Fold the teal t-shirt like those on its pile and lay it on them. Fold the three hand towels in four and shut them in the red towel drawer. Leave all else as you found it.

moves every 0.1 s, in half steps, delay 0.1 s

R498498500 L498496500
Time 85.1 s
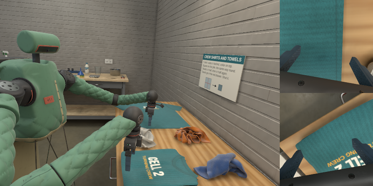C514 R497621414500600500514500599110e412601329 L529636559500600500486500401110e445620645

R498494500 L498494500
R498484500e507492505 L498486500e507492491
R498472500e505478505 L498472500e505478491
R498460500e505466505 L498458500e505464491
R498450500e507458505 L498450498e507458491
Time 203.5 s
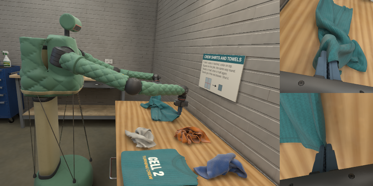C514 R593626590497600500599503515003e489555521 L559607711511561422401500486003e425565763

R481436471501502496500 L494474501
R481432471 L494472501
R479430469502500498500 L492468503e515488492
R477428469504498497500 L490464504502500498500
R474428466503500495500 L486458504
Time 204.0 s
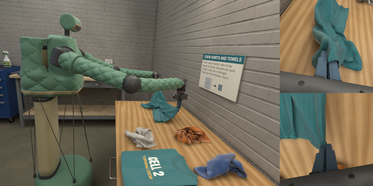C514 R588609583501600500599499514003e486549506 L558601711511561422401500486003e424562765

R472424464503500495500 L484450501502500498500
R472424464504500497500 L482442501502500498500
R470424462504500497500 L480438501e503478506
R470424462504500497500 L478434502502500498500
R468424463504500497500 L474432502
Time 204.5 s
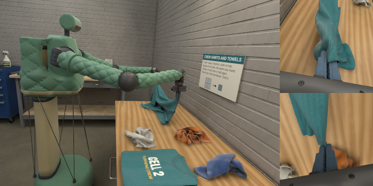C514 R581590574505600503599495515003e482543490 L554588712513562423401502485003e420557770

R466422465504500497500 L474428502502500498500
R464424465504500497500 L472428500
R464424467504500497500 L469428499502500498500e499476508
R463426470503500495500 L469430497e499472508
R464430475503500495500 L471430499502500498500
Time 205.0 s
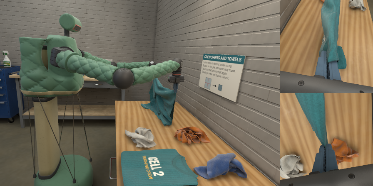C514 R573571565508599507599492514003e476536477 L547570713514564424401505485003e414550776

R462432478504500497500 L471434499
R461434482504500497500 L469438499502500498500
R461436486503500495500 L469440497
R459436486503498495500 L467440495501502496500
R457436487503498495500 L465440496501502496500
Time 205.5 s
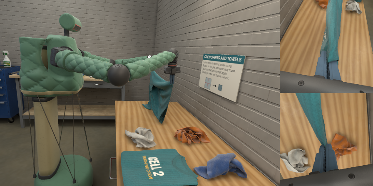C514 R563554561512599509598487514002e471531468 L540554712515564425401506485003e409544781

R457438485503500495500 L463440496501500496500e495482507
R457438487503500495500 L461440496e489478510
R457440485503500495500 L461442496501500496500
R457442487503500495500 L459444494
R455442487503500495500 L457442495501500496500
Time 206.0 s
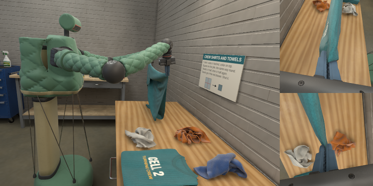C514 R552538557516598512597482514002e465526460 L530540712518565426402510485003e403538785

R453442487503498495500 L454440493501500496500
R451442488503498495500 L454440493501500496500
R451444488501500496500 L452442493
R454446489501500496500 L450444494501502496500e485480508
R454446489503500495500 L450444494
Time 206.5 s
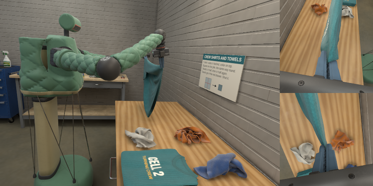C514 R541524555520597514596478514002e460522454 L518526710520565427402513485003e395533789

R450448490503500495500 L448442492501500496500
R448450490503500493500 L446444490501500496500
R448450490503500495500 L446442490
R452454490503498495500 L448446492499500496500
R468470493 L467466495500500498500
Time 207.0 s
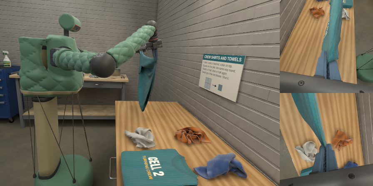C514 R528512553524595517595473514002e455517448 L505512709522566428402517485003e387528793

R487488496 L488488498
hold
hold
hold
L494494499
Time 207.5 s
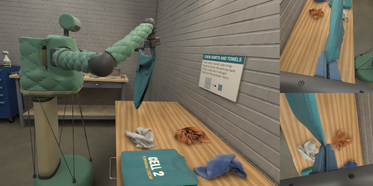C514 R526510552525595518595473514002e454516447 L503510708522566428403517486003e385527794

R493494495 L492492499
R491494495 L490492500
L494494499
R498496498
hold
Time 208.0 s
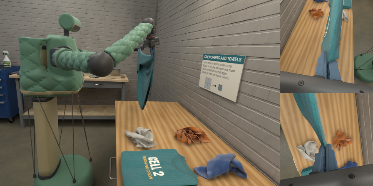C514 R525509552525595518595472514002e453516447 L502509708522566428403517485003e384527794

hold
hold
hold
hold
hold
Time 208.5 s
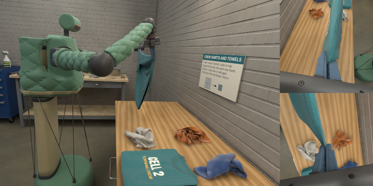C514 R525509552525595518595472514002e453516447 L502509708522566428403517486003e385527794

hold
hold
hold
hold
hold
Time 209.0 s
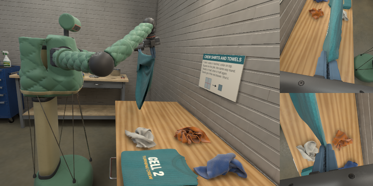C514 R525509552525595518595472514002e453516447 L502509708522566428403517486003e385527794

hold
hold
hold
hold
hold
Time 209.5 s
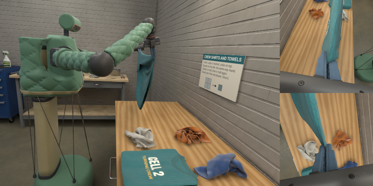C514 R525509552525595518595472514002e453516447 L502509708522566428403517486003e385527794

hold
hold
hold
hold
hold
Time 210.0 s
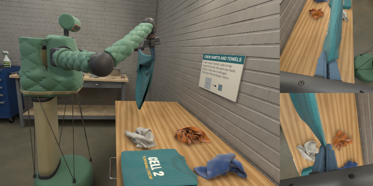C514 R525509552525595518595472514002e453516447 L502509708522566428403517486003e385527794

hold
hold
hold
hold
hold
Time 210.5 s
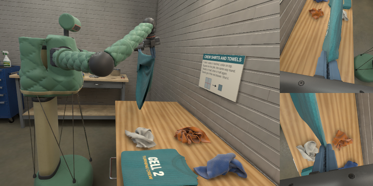C514 R525509552525595518595472514002e453516447 L502509708522566428403517486003e385527794

hold
R465498494502500502500 L463496494
R429498489505500503500 L429496489e458494513
R410496484505500503500 L411494486498500502500e442490517
R412494484505500505500 L413492486
R419498487505498505500e468500475 L419498487498502502500
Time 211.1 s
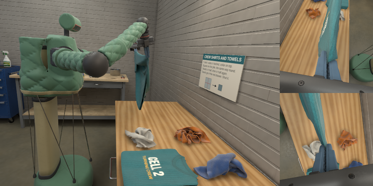C514 R512509550523595520596474514002e447516442 L489509706522566428402516485003e375525797

R427498489505498507500 L427500487498502502500
R431500489505498507500 L431500489
R432500491505498505500 L432498491498500502500
R429500489505498505500 L429498489498500502500
R431496489505500505500 L431496489498500502500
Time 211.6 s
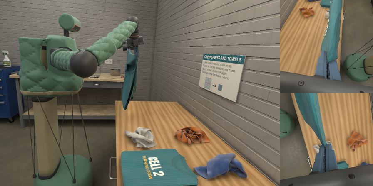C514 R494510548519595524596478514002e437516434 L470509704521565427402514485003e358523800

R435498488505500505500 L436498490498502502500
R440498489505498505500 L440498491499502504500e458486505
R444500491505498507500 L444500491
R448500490 L446500492498500502500
R448502492505498505500 L448502492498500502500
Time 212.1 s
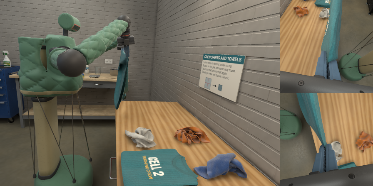C514 R478510545513595528597482514002e427516428 L455510701519565426402512486003e344519801

R450500492505498505500 L450500492498500502500
R454500491505500505500 L454498493498500502500
R456502493505500505500 L456500493498502502500
R461502494505498505500 L461500494498502502500
R463502494505498505500 L463502494498500502500
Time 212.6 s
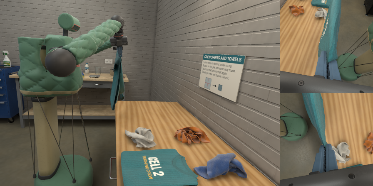C514 R466511544509594532598486514002e418516423 L443511700517564425401509486003e331515801

R467500493505498505500 L467502495498500502500
R467504493505500505500 L467504495498500502500
R471512495503500508500 L469510495497500505500
R471524495503500508500 L471522495497500507500
R473540494503500508500 L473540496497502507500
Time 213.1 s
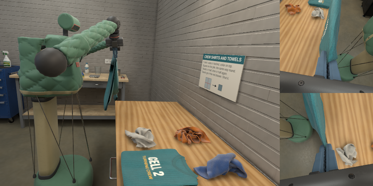C514 R458513543504593536599490514002e410516420 L435513698515563424401506485003e321513799

R475552494503500506500 L475552498497502505500
R481558495501500506500 L479558497495500505500
R485562496501500506500 L485562496495500507500
R494562499501500506500 L494562499
R498564498501498506500 L498564500
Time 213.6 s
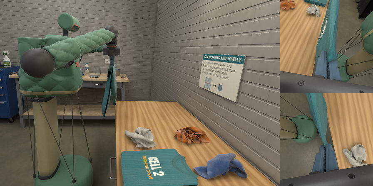C514 R453528542499593537599496514002e399517416 L430528698511561422401500486003e313510797

R500566498501500504500 L500566500500500502500
R498570498499500504500 L500570500e509510503
R500574498 L498574500501500504500
R500576500499500504500 L500576500
R502576500 L502576500
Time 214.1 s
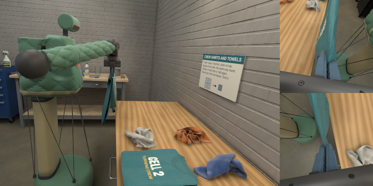C514 R454547542495593537599500515002e395518415 L431547698510561421401498486003e312510797

R504574499501500504500 L502574502500498502500
R504572499501500504500 L502572502
R504570499499500504500 L502570500500500502500
R504564499 L504564499500500502500
R506558499498500502500 L506558501501500504500
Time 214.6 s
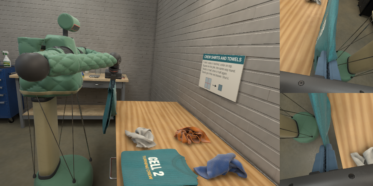C514 R455567542491593537599504515002e394521414 L432567698509561421401496486003e316512798

R508554499498500502500 L509554503
R514550500496500503500e529514505 L513550504
R522546500496500501500 L521546503502500502500
R531544503496500499500 L529546503
R535546504494500501500 L537544504
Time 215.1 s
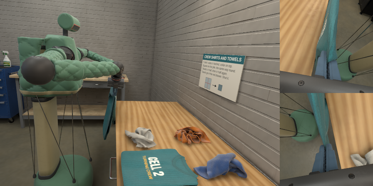C514 R460581543489593535599506515002e399524416 L437581698508562422401494486003e323516800

R543544505 L544544507500500502500
R550542506496500501500 L550542508
R554540506496500501500 L554538508502500502500
R560536507494500499500 L560536509
R564534508 L564534508
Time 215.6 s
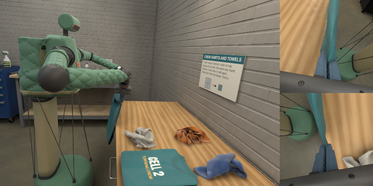C514 R473593544488594531599507515002e411532420 L450593700506563422401493486003e336526801

R568532509496500499500 L568532509502498502500e572544495
R571530511496500501500 L573530511e576542492
R575526510494500501500 L575526510e575540490
R570524509 L568522509500500502500
R545512505 L543512505
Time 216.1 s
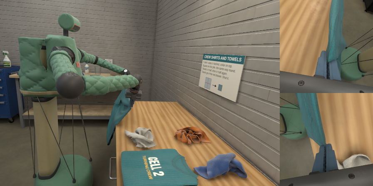C514 R492601547488596527599509515002e425540428 L469601703506563423401492486003e353536799

R514502502
hold
L494494499
hold
L502500500500500500500
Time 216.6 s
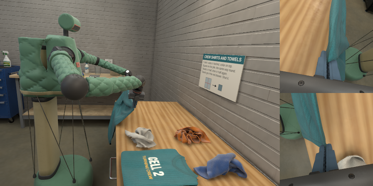C514 R495602548488596527599508515002e428542431 L472602704506564423401491486003e357539799

R504500499498500500500
R504500499
R502500500
R500498500 L496494501
hold
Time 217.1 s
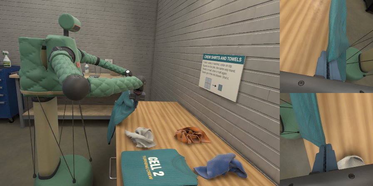C514 R497603548488596526599508514002e429543431 L473603704506564423401491486003e358539799

hold
hold
hold
hold
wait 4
R518510501 L519510503
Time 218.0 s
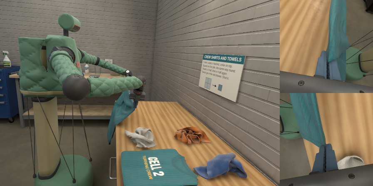C514 R497603548488596526599508514002e429543431 L473603704506564423401492486003e358539799

R539524504498500500500 L539522506502500500500
R552532506496500503500e546520535 L552528506
R552530508496500501500 L554528506
R550528506496500501500 L552526506
R545526505496500501500 L548524507502500500500
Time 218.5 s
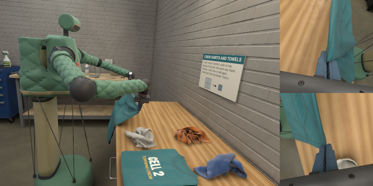C514 R507609550487596524598510514002e436546437 L483608705505564423401491486003e366544796

R545524505496498501500 L546522507
R547524505496500501500 L545522505
R550526506496500501500 L550522506502498500500e557524479
R550524506496500501500 L550522506e555520479
R548522507494500499500 L548520507
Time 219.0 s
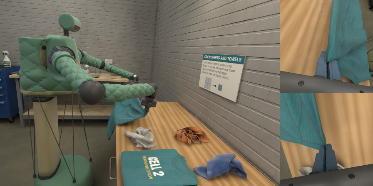C514 R519617552485597521598512514002e445551444 L496616707505565424401491486003e377551793

R548522507 L546520507502500500500
R548520507496500501500 L546518507
R547518505496498501500 L548516507
R550518506496498501500 L548516507
R547516505496500501500 L545516505502500500500
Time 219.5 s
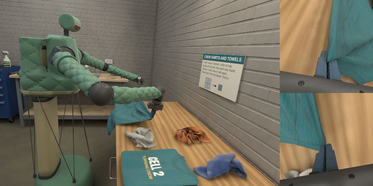C514 R532623554484597517598513515002e453555453 L509621709505566425401492486003e387555788

R548514507496500499500 L546514507e556518471
R549514504496500499500 L548512507504500497500e556514471
R550514506496500499500 L550512506e554516469
R550514506496500499500 L550512506502498498500e553518467
R548512507496500499500 L548510507502498498500
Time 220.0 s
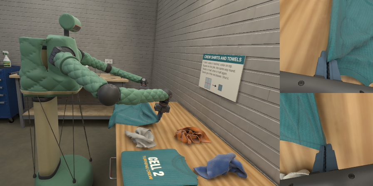C514 R546628556484598514598514514002e461557463 L522626711505567426401493486003e398559782

R548512507496500499500 L548510507503500495500
R550510506496500499500 L547510505
R550510506496498499500 L547508505502500498500
R550510506496498499500 L547508505502498498500
R548510507495500497500 L548508507503498495500
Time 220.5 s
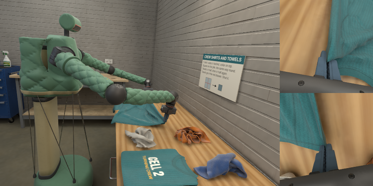C514 R559632558484598510598514514002e468558474 L535630713507568427401495486003e408562776

R545510505495500497500 L544508507e554510459
R545508503494500499500 L543506505501500496500e558508456
R545508505 L543506505
R543508505496498499500 L541508504502500498500
R541510504496498499500 L539506504504500497500
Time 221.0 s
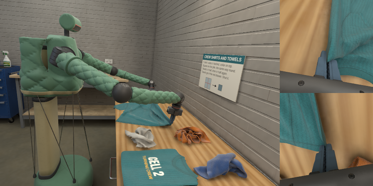C514 R572635560485599506598514514002e475559486 L547633715509568427401498486003e418564768

R539508506496500499500 L539506504503500495500
R537508504496500499500 L535506504
R535508504495500497500 L533508505
R533508505495500497500 L533506503502498500500
R533506503496500499500 L531506503
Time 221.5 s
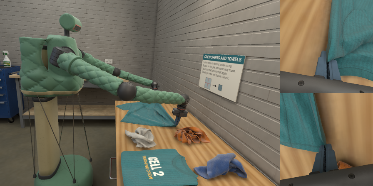C514 R583638561486599503598514514002e481559498 L558636716510569428401500486003e427566760

R531506503496498499500 L529504501502500500500
R529506503 L527506504502500500500e561498438
R529508503496500499500 L529504501e562498433
R527506502 L527502504504500499500
R514502500
